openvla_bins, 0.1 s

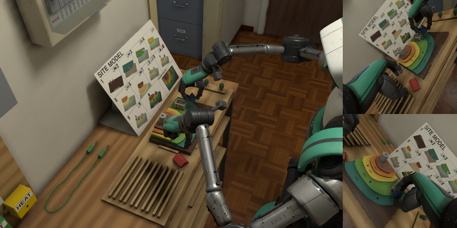R 80 -68 1296, 4 71 71, -100 -1 6, 25, tips 15 25 124, 24 66 125, 7 65 125, -10 41 61, -22 40 56. L 31 86 1103, 3 72 69, 60 54 -59, 43, tips 15 -18 124, 24 -76 125, 6 -76 125, -10 -40 66, -22 -39 59. Base. Camera 973, -4 -71 -70

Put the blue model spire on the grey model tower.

115 133 115 128 125 124 28 128 128 128 128 128 128 128 128 128 128 128 128 128 128 128 128 128 128 128 128 128 115 128 128 128 128 128 128 128 128 128 128 128 128 128 128 128 128 128 128
